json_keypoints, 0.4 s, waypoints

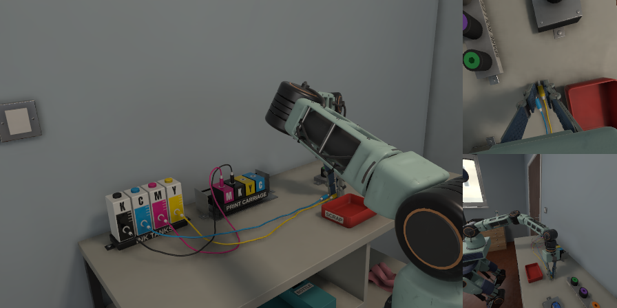R 548 -414 24, 1 -17 -99, -100 -4 0, 20. Base. Camera -146 447 496, 79 -54 -30, -58 -81 -6
{"arm": {"points": [547.2, -393.7, 142.7, 568.6, -413.2, 24.5, 528.2, -414.8, 24.4]}, "base": [0.0, 0.0, 0.000]}

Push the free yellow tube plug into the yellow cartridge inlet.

{"arm": {"points": [546.4, -380.6, 141.6, 567.9, -400.0, 23.4, 527.4, -401.6, 23.3]}}
